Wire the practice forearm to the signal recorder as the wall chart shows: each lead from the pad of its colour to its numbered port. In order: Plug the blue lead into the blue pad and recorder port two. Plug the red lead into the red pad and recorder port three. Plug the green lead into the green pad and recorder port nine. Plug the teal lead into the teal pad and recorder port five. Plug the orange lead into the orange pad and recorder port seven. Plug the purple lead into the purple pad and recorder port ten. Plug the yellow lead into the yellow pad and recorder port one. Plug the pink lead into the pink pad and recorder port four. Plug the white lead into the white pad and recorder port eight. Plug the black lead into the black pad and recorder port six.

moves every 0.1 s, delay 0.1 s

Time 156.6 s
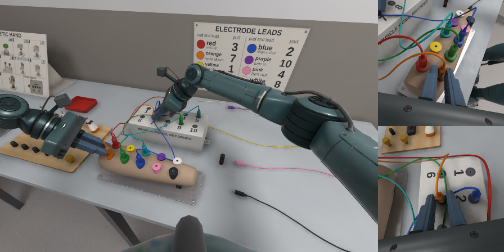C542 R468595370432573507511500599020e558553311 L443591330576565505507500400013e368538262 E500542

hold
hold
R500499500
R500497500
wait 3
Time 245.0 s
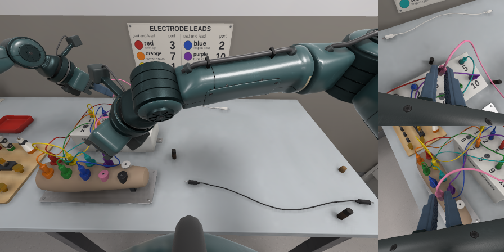C542 R450573312437573524536500593013e560527311 L440575374545573551575500434013e380526281 E500542

R480529500 L523529500
R489526500e487513501 L512527500
R496520500 L505520499
R499513500 L502512499
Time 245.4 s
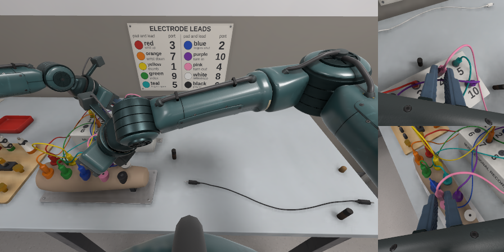C542 R444583313436573525536500593013e554533312 L447586374545573551575500434013e382528284 E500542

R500506500 L500506500
hold
hold
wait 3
R500500501
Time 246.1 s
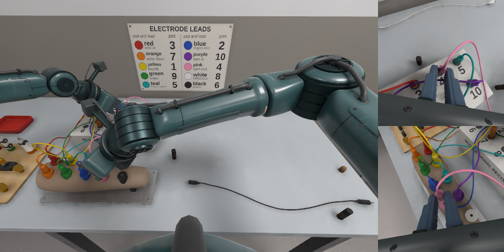C542 R444586313436573525536500593013e553535312 L447588374545573551575500434013e382529285 E500542

L500499500
hold
hold
hold
R501499496
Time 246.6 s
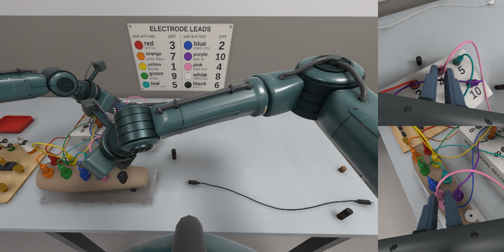C542 R444586313436573525536500593013e553535312 L447588374545573551575500434013e382529285 E500542

R501500493
R501506495
R500512498
R500514500
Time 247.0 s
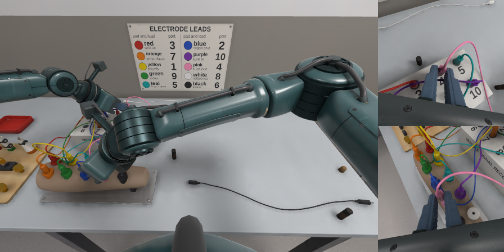C542 R444587311436573525536500593013e553537312 L447588374545573551575500434013e382529285 E500542

R500513501 L501501501
R501509503 L501503503
R502503504 L502506505
R501500504 L501508503
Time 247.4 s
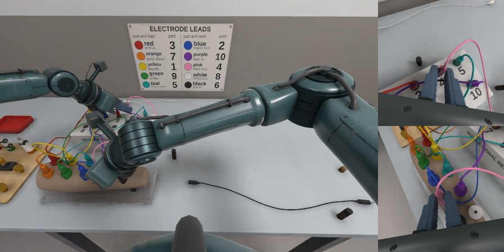C542 R444592311436573525536500593013e553539312 L448588374545573551575500434013e383529286 E500542

R500500502 L500507501
R500502500 L499506500
R500504499 L500506500
R500505500 L500505500
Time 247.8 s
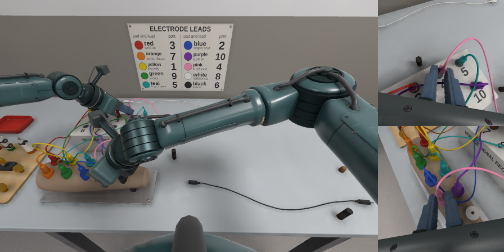C542 R444592312436573525536500593013e553539312 L448591375545573551575500434013e383531287 E500542

R500505500 L500505500
hold
hold
hold
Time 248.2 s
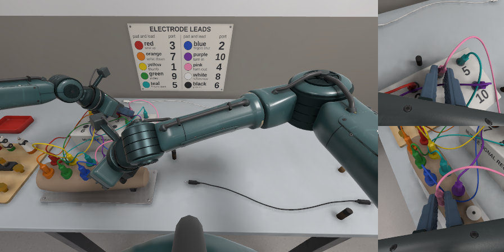C542 R444593312436572525536500593013e553541312 L448593375545573552575500434013e383532287 E500542

R501507500 L500507500
R501512500e499502500 L500513500
R501516500 L500517500e503504504
R501517500 L500517499e503503504
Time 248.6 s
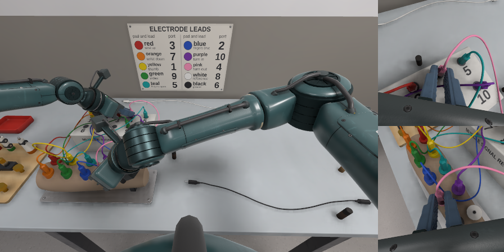C542 R444595313435572525536500593013e553541313 L448594376546572553575501434013e383532288 E500542

R501516500 L500517499e503503504
hold
R501508500 L500509499
R501504500 L500505499
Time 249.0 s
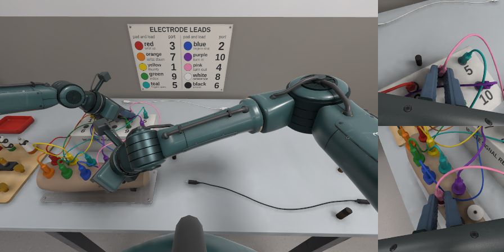C542 R444596313434571526536499593013e553543313 L448595376546571553575501434013e383533288 E500542

R501501500 L500501499
R501498500 L500499499
hold
hold
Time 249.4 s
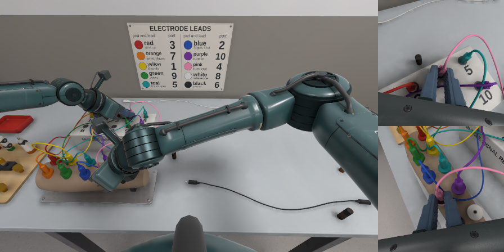C542 R444596312436573524536500593013e553541312 L448595375545572552575500434013e384532287 E500542

R500500500
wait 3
R500500500500500500510 L500499499499500500510
R501499500500500500507 L500499499499500500507
R501498500
